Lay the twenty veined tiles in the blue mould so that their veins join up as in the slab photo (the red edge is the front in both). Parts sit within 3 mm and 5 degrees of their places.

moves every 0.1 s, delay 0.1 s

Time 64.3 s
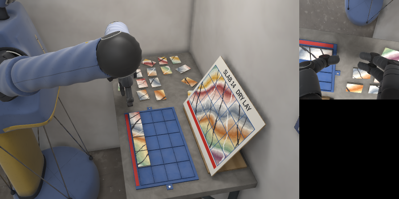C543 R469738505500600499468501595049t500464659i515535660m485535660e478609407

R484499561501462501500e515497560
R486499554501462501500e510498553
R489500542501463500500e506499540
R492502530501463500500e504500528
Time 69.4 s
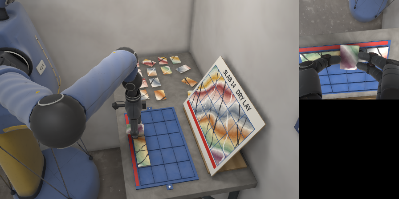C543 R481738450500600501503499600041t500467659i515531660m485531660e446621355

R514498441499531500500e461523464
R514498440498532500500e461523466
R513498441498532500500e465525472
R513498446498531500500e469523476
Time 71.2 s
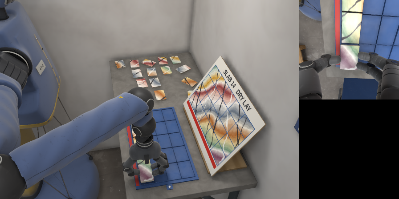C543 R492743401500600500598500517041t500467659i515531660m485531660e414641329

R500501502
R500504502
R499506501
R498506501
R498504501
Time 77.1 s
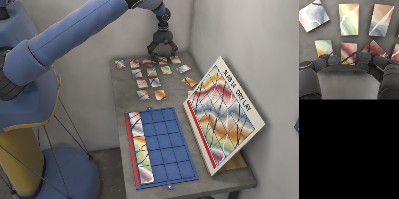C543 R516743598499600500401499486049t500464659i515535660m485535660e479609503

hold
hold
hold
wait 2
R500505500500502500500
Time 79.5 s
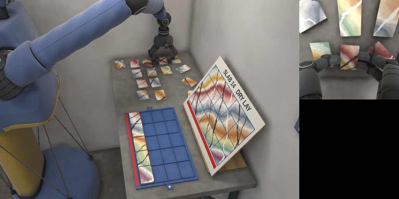C543 R517749598500600500401500487041t500467659i515531660m485531660e481614503

R498486499
R497478492
R495474482
R493479466
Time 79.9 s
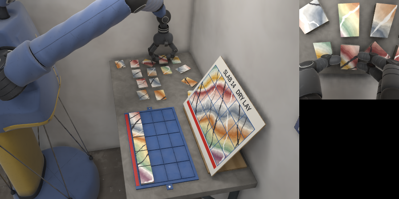C543 R517744596500600500401500487041t500468660i515531660m485531660e481610501

R490488452e505483455
R488495442e505484447
R487497438e505487444
R487498436e503490443
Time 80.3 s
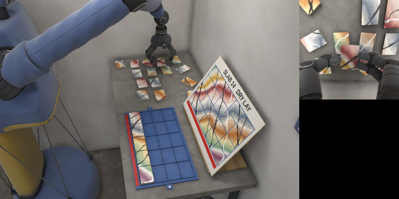C543 R513738577500600501401501487041t500468660i515531660m485531660e481602482

R487498436499499500500e501491443
R487499437e498492444
R487499437499499501500e496492445
R487499438e494494445
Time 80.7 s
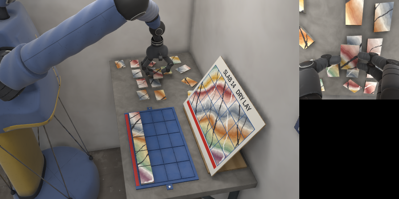C543 R507738549501600501401501486041t500468660i515531660m485531660e481596456

R487499437e491495444
R487499436499499501500e488496444
R487498436e485497443
R487499437e483498444
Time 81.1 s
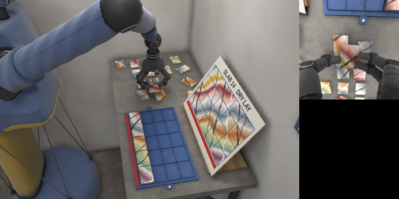C543 R501738521500600501401500485041t500468660i515531660m485531660e476593430

R487499438e481500445
R488499443499499500500e480501449
R489498449
R491499462e488513459
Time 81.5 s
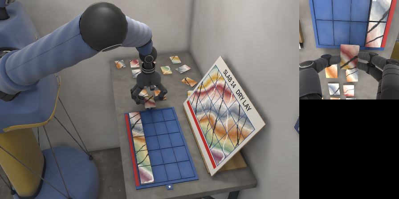C543 R495738494500600501401501484041t500468660i515531660m485531660e467593405

R494501472e495522463
R497505485e502523477
R498508493e506520488
R498507499499499500500e507517493
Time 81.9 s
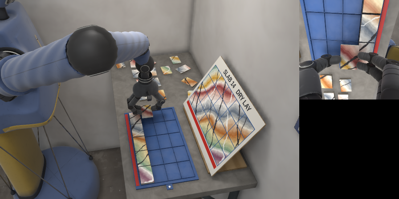C543 R492739481500600501401500484041t500468660i515531660m485531660e463600390

R499506501499499500500e507516495
R499504501e507516494
Re505514493
hold
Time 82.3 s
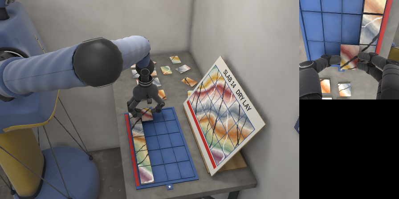C543 R492743480500600500401500483041t500468660i515531660m485531660e466606387

R499499501
hold
hold
hold
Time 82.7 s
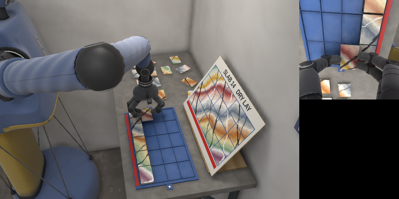C543 R492743480500600500401500483041t500468660i515531660m485531660e467608387

R499501501
R498504501
R498506501
R499507501
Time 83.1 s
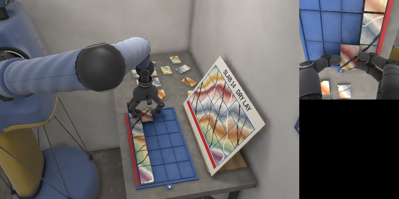C543 R492744480500600500401500483041t500468660i515531660m485531660e467608387

R499505501
hold
R499499501
hold
hold
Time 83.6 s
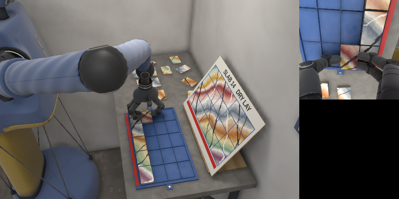C543 R492746480500600500401500483041t500468660i515531660m485531660e469610387

Rt500505497i500497499m500497499
Rt500499500i500499500m500499500
Rt500498500i500502500m500502500
Rt500497500i500503500m500503500
Rt500497500i500504501m500504501
hold
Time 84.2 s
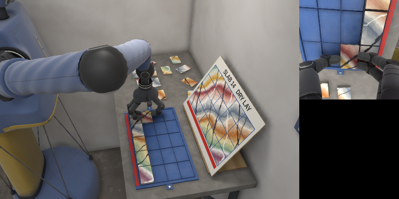C543 R492746480500600500401500483044t500466659i515532660m485532660e469610387

Ri500503502
Rt500499500m500503501
R499497500i500503502
R499491501m500503501
R500484505500501500500i500503501m500501500
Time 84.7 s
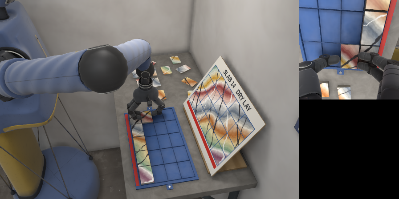C543 R492746480500600500401500483049t500464659i515534661m485535661e468610387

R504478511500503500500i500499498m500499499
R510481522500506500500e504490517
R517489535500509500500t500500499e514494531
R523495546500511500500e521499540
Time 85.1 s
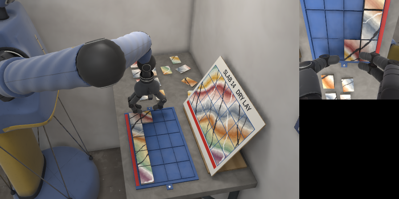C543 R495739485500600500401500488049t500464659i515535660m485535660e468606391

R526498551500513500500e524503546
R526499553500514499500e524507548
R526499553500514499500e521506548
R526499553501514499500e519508548
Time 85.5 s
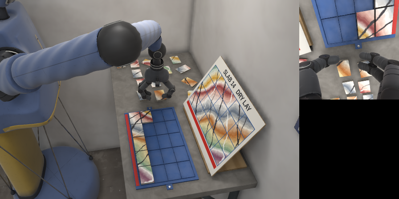C543 R506738506499600500400499507049t500464659i515535660m485535660e478606411

R526498553501514499500e517510547
R527499554501514499500e516512549
R527499552500513499500
R526499552500513499500
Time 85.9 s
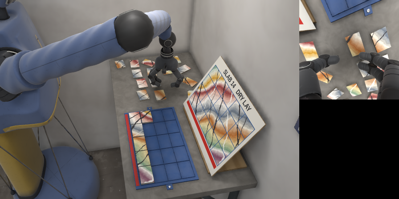C543 R519738529499600500404499528049t500464659i515535660m485535660e486609434

R527498553501514499500
R526499552501514499500e508514551
R527499552500514499500
R525499551500514499500
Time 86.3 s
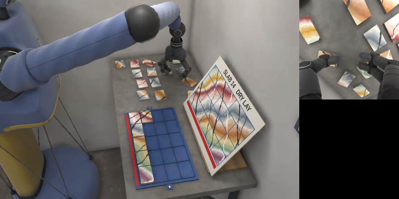C543 R531738551499600500412499547049t500464659i515535660m485535660e490614457

R523499546500514498500
R519499537500513498500
R514500528501513499500
R509503518501513499500
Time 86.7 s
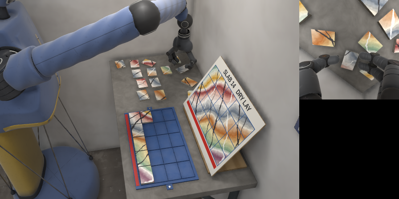C543 R542738571499600499424500565049t500464659i515535660m485535660e491621478

R504508509500512499500
R501509504500510499500
R500509501500507499500
R499506500500505499500e501505502
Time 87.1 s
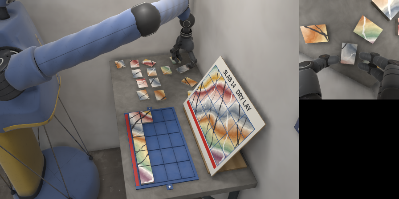C543 R545741576499600500437500577049t500464659i515535660m485535660e492626484

R499503500
R499500501
hold
hold
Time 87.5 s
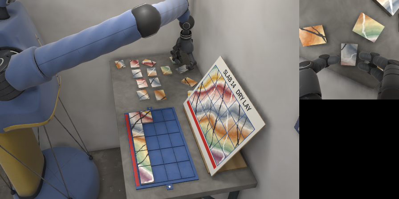C543 R545743576500600500440500580049t500464659i515535660m485535660e492627484

hold
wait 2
R499505500500501500500
R500511500
R500512500
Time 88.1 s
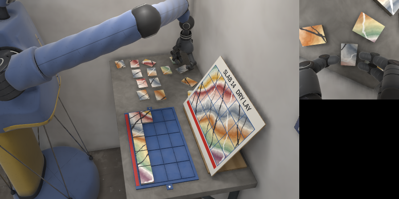C543 R545744576500600500440500580049t500464659i515535660m485535660e493628484

R500508500
R499504500
hold
hold
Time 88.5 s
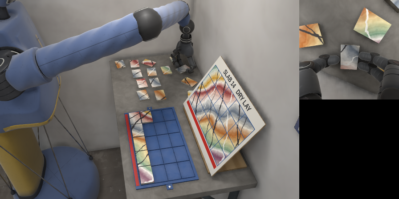C543 R545749576500600500441500580049t500464659i515535660m485535660e493631484

Rt500504500i500496500m500495500
Rt500505500i500495500
Ri500495500m500495500
Rt500505500i500495500m500495500
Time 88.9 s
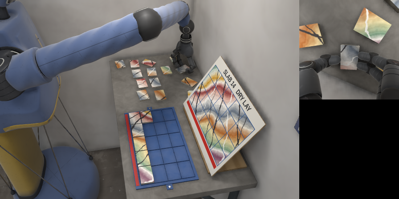C543 R545749576500600500441500580042t500467659i515531660m485531660e494631484

Rt500503499i500499499m500499499
Rt500505498i500497498m500497498
Rt500508496i500495497m500494497
Rt500509497i500493498
Rt500508497
R498494501
R498487499
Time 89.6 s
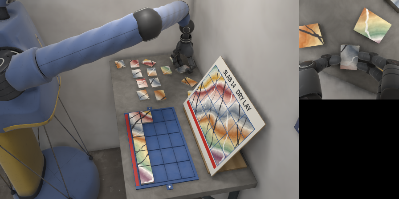C543 R545749576500600500441500580041t500468659i515532660m485532660e493631484

R496478493500498500500
R493473485500496500500
R487478471500493500500
R481488459500491500500e501485457
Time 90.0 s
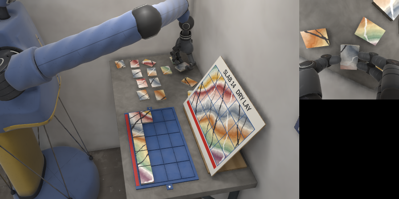C543 R544741572500600500438500579041t500468659i515531660m485532660e493625479

R479494450500489500500e500485449
R477497446500488501500e498487446
R476498444499487501500
R475499445499487501500
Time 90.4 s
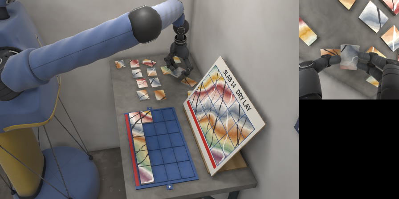C543 R535738552501600501427500568041t500468659i515531660m485532660e492617456

R476499444499487501500
R476499444500487501500e489492446
R476499444500487501500
R476498445499488501500
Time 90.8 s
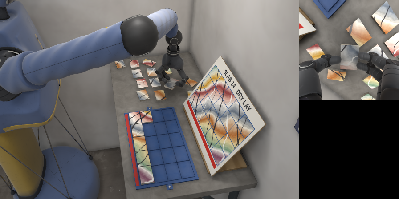C543 R524738527501600501415500552041t500468659i515531660m485531660e487613431

R476500445499488501500
R476499445499487501500e480496449
R476498445499487501500e477495450
R476498444499488500500e475499448
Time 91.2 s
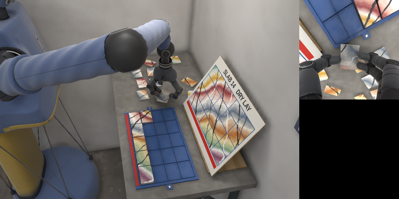C543 R514738503501600501406500535041t500468659i515531660m485531660e479611407

R476499444499488500500e474502448
R476499445499487501500e472503450
R478499450499487501500e471504454
R481499455499487501500e472505458
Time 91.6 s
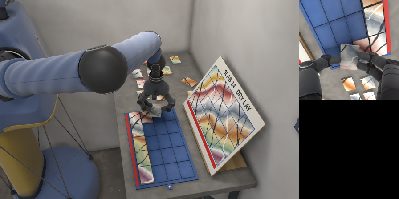C543 R503738479501600501401501516041t500468659i515531660m485531660e467610384

R485499466499488501500
R489500477499488500500
R493505487499489500500
R497507494499490500500
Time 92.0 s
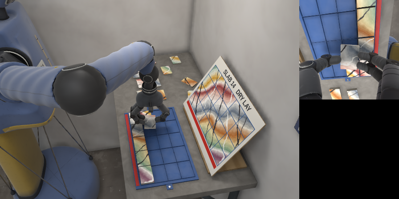C543 R496739463500600501400500497041t500468659i515531660m485531660e456612370

R499507498499492500500
R499506500499494500500
R499504501
R499501501500499500500
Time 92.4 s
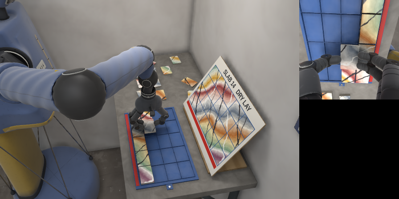C543 R495742461500600500401500484041t500468659i515531660m485531660e457614369

hold
hold
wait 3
R499501501
R499504501
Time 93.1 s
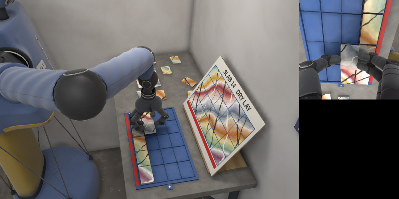C543 R495743461500600500401500483041t500468659i515531660m485531660e457615369

R499506501
R499506501
R499504501e501502499
R499501501
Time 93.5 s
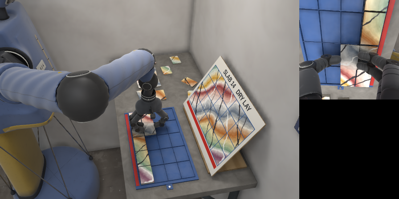C543 R495746461500600500401500483041t500468659i515531660m485531660e458616369

R499499501
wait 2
Rt500504498i500497499m500497499
Rt500499500i500499500m500499500
Rt500498500i500502500m500502500
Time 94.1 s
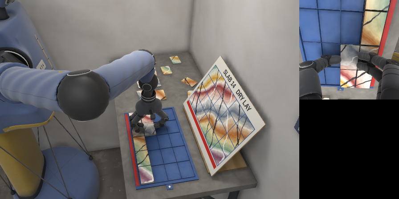C543 R495746461500600500401500483042t500468659i515531660m485532660e458616370

Rt500497500i500503500m500503500
Rt500497500i500504501m500504501
hold
Ri500503501
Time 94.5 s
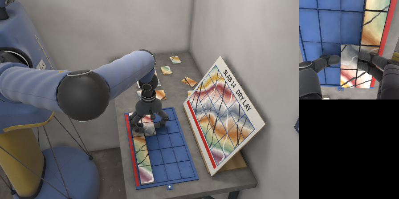C543 R496746461500600500401500483047t500464659i515533660m485534660e458616370

R499500501m500503501
R499497501i500503501
R498491501
R497484505t500499500i500501500m500501500
R495478513500499500500i500499499m500499499
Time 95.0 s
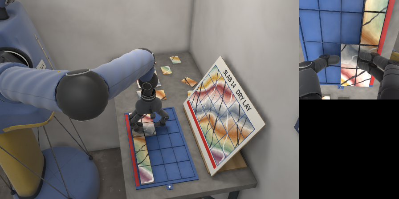C543 R495744461500600500401500483050t500464659i515536661m485536661e458615370

R491480527e506486516
R485488542500499500500e516487530
R481496553t500501500e524490540
R480498561500499500500m500499500e528492548
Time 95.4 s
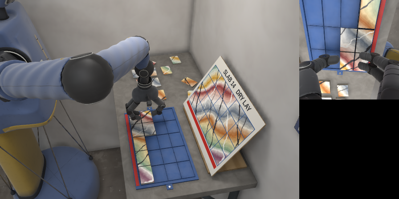C543 R491738475500600500402500482050t500463659i515535660m485535660e461609378

R479499563500498500500e528493552
R477499563e526494554
R477499562501498500500e523496555
R478499563e521498557
